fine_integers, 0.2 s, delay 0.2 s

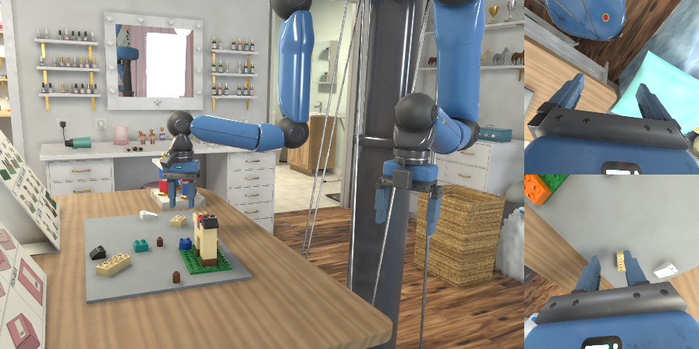R 321 -393 88, 0 1 -100, 58 -81 -1, 43. L 250 219 155, 0 0 -100, 0 100 0, 94. Base. Camera 1091 534 424, -75 -62 -20, -64 77 3
32126,-39337,8788,-29822,-9597,-24,4273,25026,21937,15525,4,31415,-7,9400,0,0,0

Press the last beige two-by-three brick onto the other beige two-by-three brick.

30135,-43331,6020,-30220,-8433,86,4273,25032,21939,15513,4,31417,3,9400,3,9,1
